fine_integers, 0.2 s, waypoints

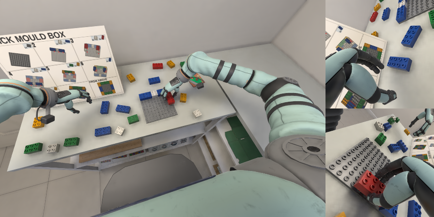R 451 -162 39, -4 1 -100, -3 100 2, 26, tips 12 21 104, 20 59 105, 5 60 105. L 464 220 87, 0 0 -100, -70 71 0, 46, tips 13 -10 104, 20 -69 105, 6 -69 106. Base. Head -15 53. Camera 140 -19 528, 46 -16 -87, -26 -96 4
45091,-16221,3865,425,-31038,-227,2554,1213,2122,10402,2021,5898,10536,499,5973,10489,46405,22042,8662,-11910,29046,-4,4639,1265,-995,10420,1967,-6901,10530,554,-6888,10555,0,0,0,-2703,9187

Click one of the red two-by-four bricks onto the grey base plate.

45082,-16220,3216,375,-31042,-213,1082,1548,4988,9248,1813,4212,10038,450,4627,10001,46399,22025,8671,-11908,29045,1,4676,1225,-945,10419,1967,-6883,10529,549,-6893,10508,4,-5,-4,-2700,9187
